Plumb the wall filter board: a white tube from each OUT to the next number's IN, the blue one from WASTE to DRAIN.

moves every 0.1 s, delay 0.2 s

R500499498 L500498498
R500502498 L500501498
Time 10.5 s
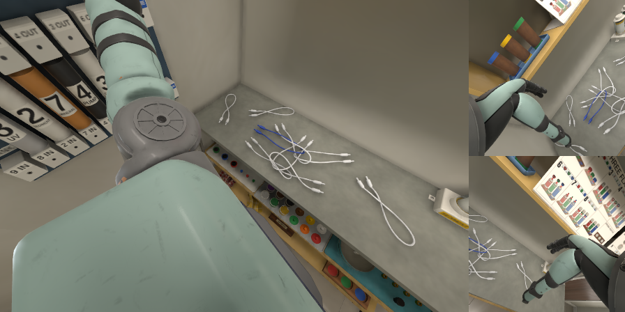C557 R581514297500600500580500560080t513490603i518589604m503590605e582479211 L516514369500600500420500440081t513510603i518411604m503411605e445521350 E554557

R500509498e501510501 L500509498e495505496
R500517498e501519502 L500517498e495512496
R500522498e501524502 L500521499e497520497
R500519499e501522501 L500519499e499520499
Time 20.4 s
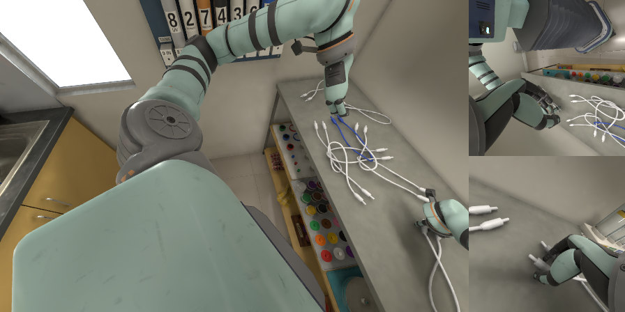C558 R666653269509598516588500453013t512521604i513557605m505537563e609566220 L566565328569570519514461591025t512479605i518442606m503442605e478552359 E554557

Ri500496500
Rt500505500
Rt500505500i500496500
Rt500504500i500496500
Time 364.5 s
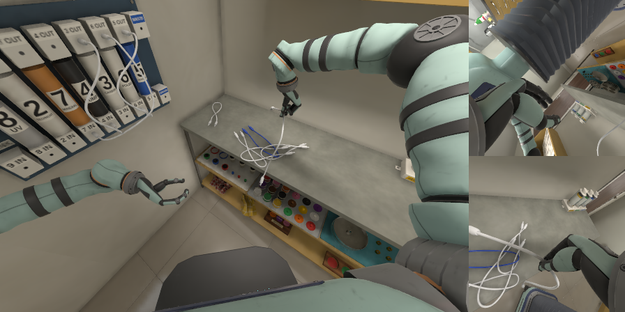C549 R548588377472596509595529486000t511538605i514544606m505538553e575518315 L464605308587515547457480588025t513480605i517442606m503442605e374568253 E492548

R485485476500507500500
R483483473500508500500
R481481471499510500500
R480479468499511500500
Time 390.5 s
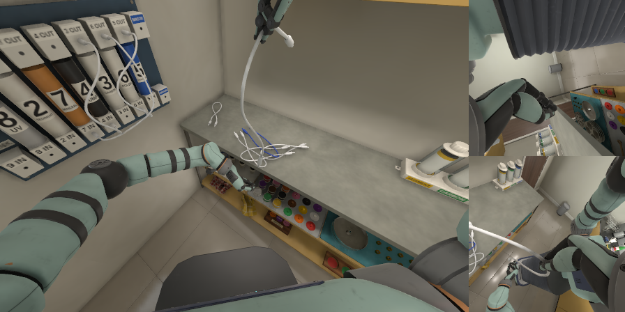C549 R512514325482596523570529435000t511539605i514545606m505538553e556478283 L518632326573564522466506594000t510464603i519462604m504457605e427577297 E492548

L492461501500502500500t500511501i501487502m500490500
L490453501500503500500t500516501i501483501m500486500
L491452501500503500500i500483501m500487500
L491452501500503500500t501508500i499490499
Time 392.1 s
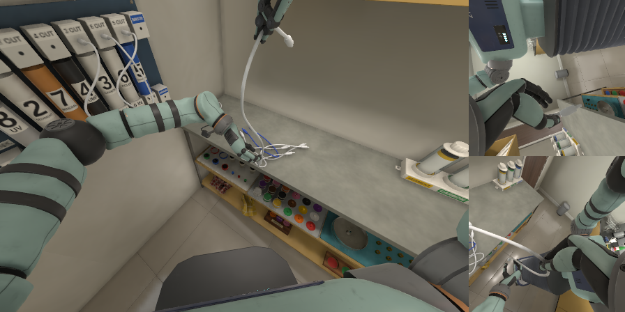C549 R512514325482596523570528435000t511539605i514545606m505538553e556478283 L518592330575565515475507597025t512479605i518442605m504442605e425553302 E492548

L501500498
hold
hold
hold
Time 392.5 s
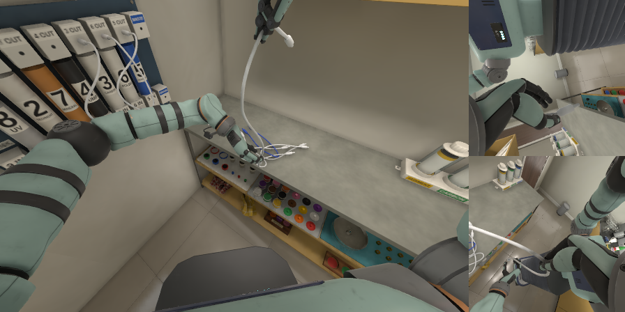C549 R512514325482596523570529435000t511539605i514545606m505538553e556478283 L520593330575564515475506597025t512479605i518442605m504442605e427554303 E492548

L503500500
L506502501501500500500
L507504502502500499500
L507503502
L505501500
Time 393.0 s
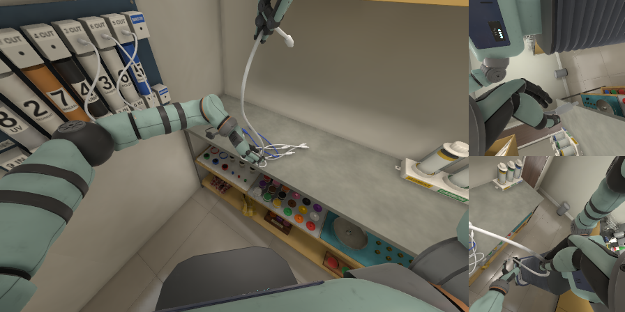C549 R512514325482596523570528435000t511539605i514545606m505538553e556478283 L521594331575564516475505597025t512479605i518442605m504442605e429555303 E492548

L501499499500499500500
L500499499
Lt500496500i500502500m500503500
Lt500494500i500504500m500505500
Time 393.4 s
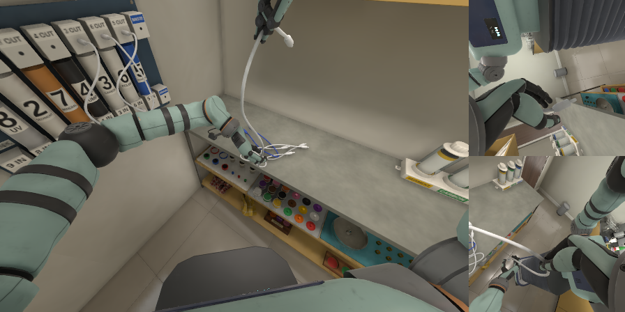C549 R512514325482596523570529435000t511539605i514545606m505538553e556478283 L523595332575564516475505597025t512479605i518442605m504442605e430556303 E492548

Li500504500m500505500
Lt500494500i500505500m500505500
Lt500495500i500505500m500505500
Lt500495500i500505500m500505500
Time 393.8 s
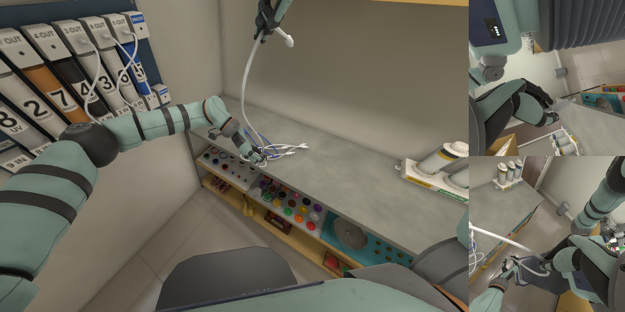C549 R512514325482596523570529435000t511539605i514545606m505538553e556478283 L523595332575564517475505597015t512474605i517445605m504446605e431556303 E492548

Lt500494500i500505500m500505500
Lt500494500i500505500m500506500
Lt500499500i500501500m500506500
Lt500500499m500507499
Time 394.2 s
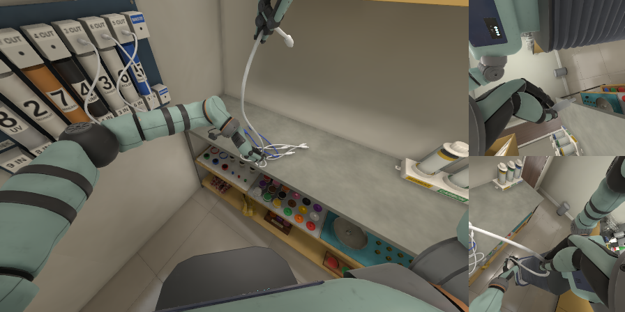C549 R512514325482596523570529435000t511539605i514545606m505538553e556478283 L523595332575564517475505597006t512469605i518450606m504452606e430556303 E492548

Lm500507499
Li500499500m500507499
Lt501489497i500504499m500502498
Lt501486497i500506499m500502498
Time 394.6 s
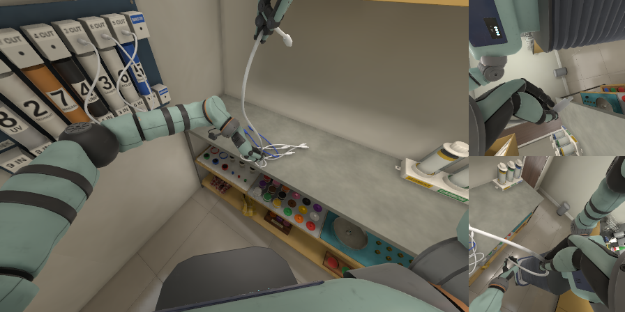C549 R512514325482596523570529435000t511539605i514545606m505538553e556478283 L523595332575564517475505597005t512472605i518451605m503457606e430556303 E492548

hold
Li500504498
Li500505498
Lt501489496
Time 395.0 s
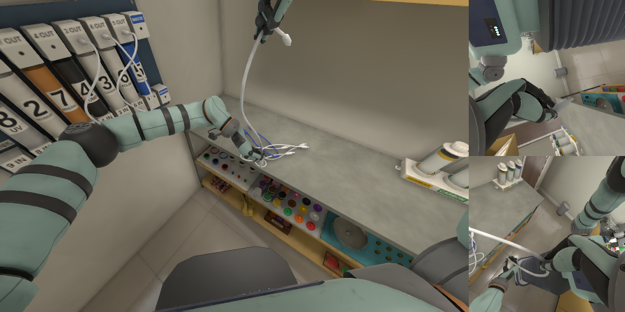C549 R512514325482596523570529435000t511539605i514545606m505538553e556478283 L523595332575564517475505597002t512469605i518453606m503456606e430556303 E492548

Lm501505498
Lt501489497
Lt501494498i499500499m500500498
Lt501503499i500494500m500492499
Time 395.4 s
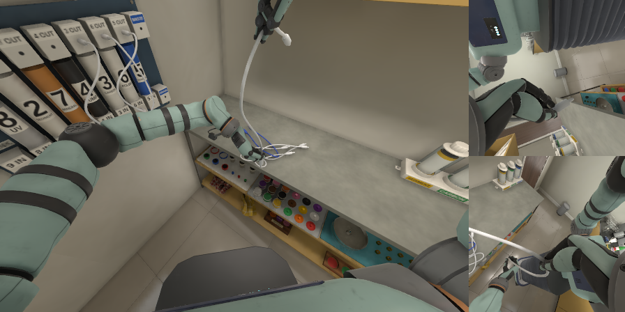C549 R512514325482596523570529435000t511539605i514545606m505538553e556478283 L523595332575564517475505597002t512469605i518453605m503456606e430556303 E492548

Lt500510499i500489500m500487499
Lt500512499i500490500m500488499
Lt500509500m500492500
Li500498500m500497500
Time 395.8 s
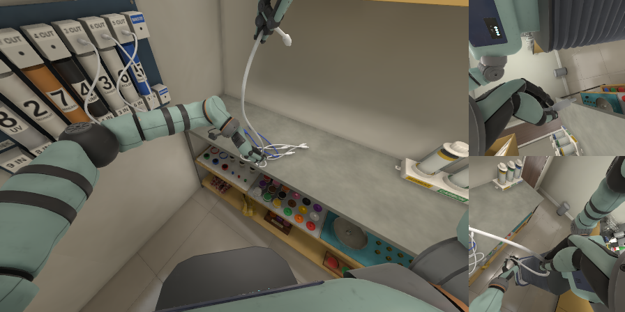C549 R512514325482596523570529435000t511539605i514545606m505538553e556478283 L523595332575564517475505597015t513473604i518446605m503446605e430556303 E492548

hold
L499497498
L493493497
L488489496
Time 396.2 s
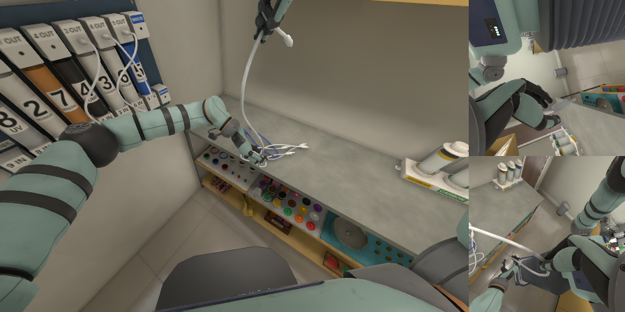C549 R512514325482596523570529435000t511539605i514545606m505538553e556478283 L523595332575564517475505597025t513480604i518442605m503442605e430556303 E492548

L492492496
hold
hold
hold
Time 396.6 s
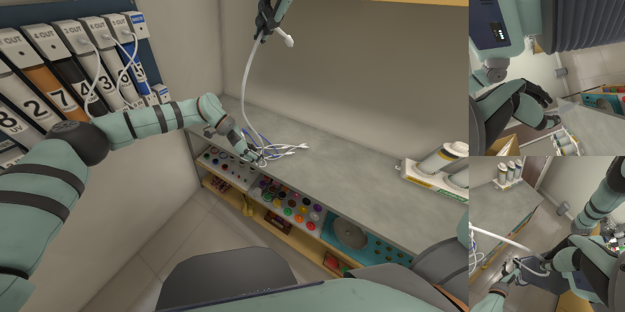C549 R512514325482596523570529435000t511539605i514545606m505538553e556478283 L520592331575564517474505597026t513480604i518442605m503442605e427554303 E492548

hold
hold
hold
L503501499
L506503500
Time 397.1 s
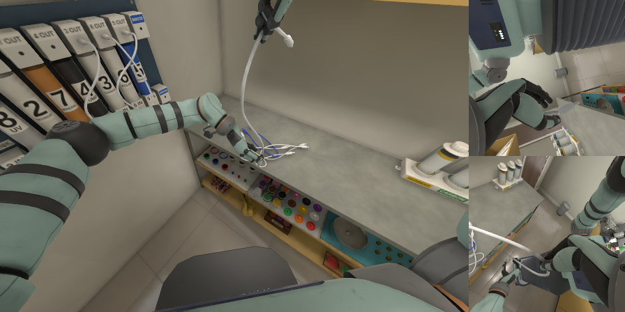C549 R512514325482596523570529435000t511539605i514545606m505538553e556478283 L520592331575564517474505597026t513480604i518442605m503442605e427554302 E492548

L508505501
L508505501501500500500
L505502500
hold
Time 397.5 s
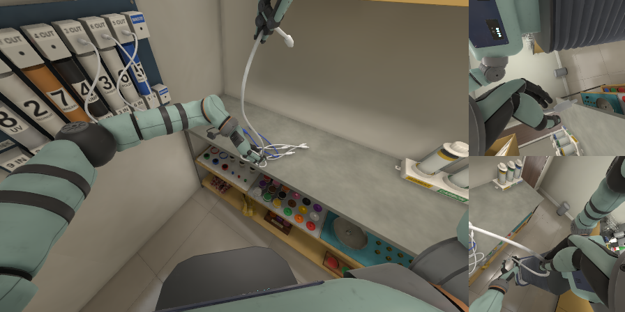C549 R512514325482596523570528435000t511539605i514545606m505538553e556478283 L523594332575563516475505597026t513480604i518442605m503442605e429555303 E492548

hold
Lt500497500i500502500m500503500
Lt500495500i500504500m500505500
Lt500495500i500504500m500505500
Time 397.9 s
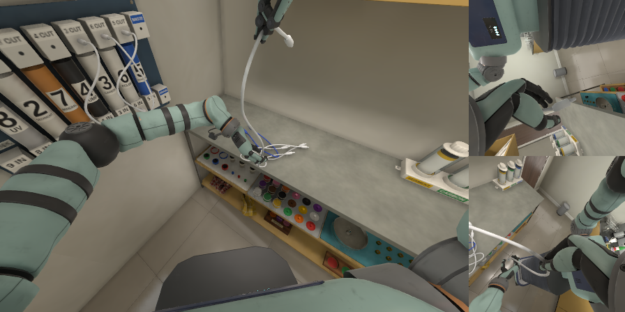C549 R512514325482596523570529435000t511539605i514545606m505538553e556478283 L523595332575563517475504597025t513480604i518442605m503442605e431556303 E492548

Lt500495500i500504500m500505500
Lt500496500i500504500m500505500
Lt500496500i500504500m500505500
Lt500496500i500504500m500505500
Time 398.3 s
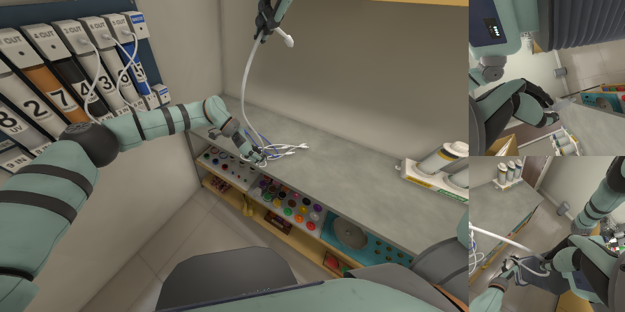C549 R512514325482596523570529435000t511539605i514545606m505538553e556478283 L523595332575563517475504597014t513474604i518447605m503448605e431556303 E492548

Lt500496500i500504500m500505500
Lt500496500i500505500m500505500
Lt500500499i500505500m500506500
Li499500500m500506500
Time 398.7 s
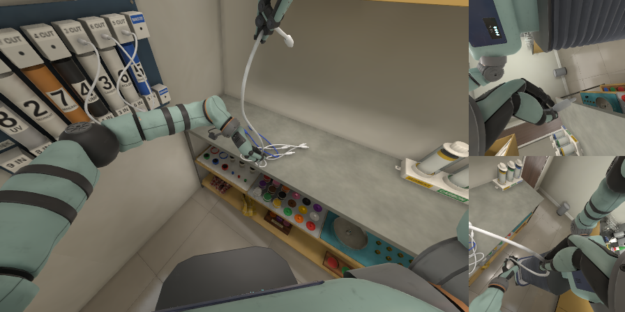C549 R512514325482596523570529435000t511539605i514545606m505538553e556478283 L523595332575563517475504597006t513471605i518451605m503453606e431556303 E492548

Lt500500499m500507499
Lt500495499i500503499m500502499
Lt501491498i500507498m501501498
hold
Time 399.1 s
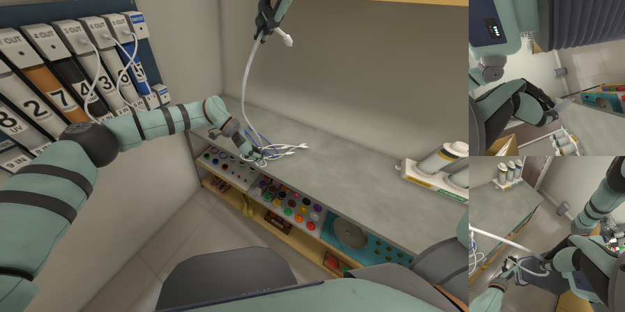C549 R512514325482596523570529435000t511539605i514545606m505538553e556478283 L523595332575563517475504597004t513472604i517452605m503459606e431556303 E492548

hold
hold
hold
Lt500497499i500501499m499499499
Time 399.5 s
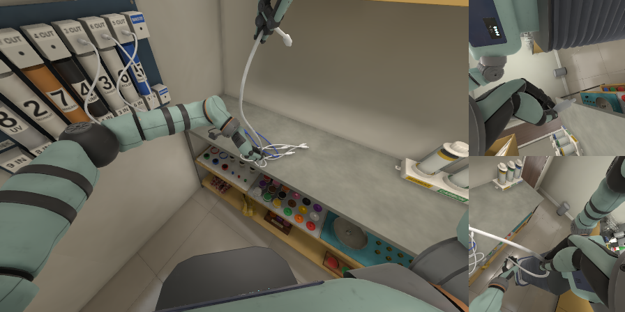C549 R512514325482596523570529435000t511539605i514545606m505538553e556478283 L523595332575563517475504597002t513470604i518454605m504457606e431556303 E492548

Lt500504500i500493500m499491500
Lt500509500i500489500m500486500
Lt500510500i500489500m500487500
Lt500506500
Li500497500m500497500
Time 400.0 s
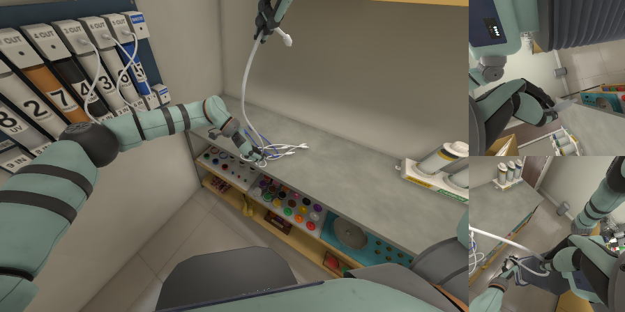C549 R512514325482596523570529435000t511539605i514545606m505538553e556478283 L523595332575563517475504597012t512473604i518449605m503449605e431556303 E492548

hold
L499498498
L494494497
L490490496499500499500
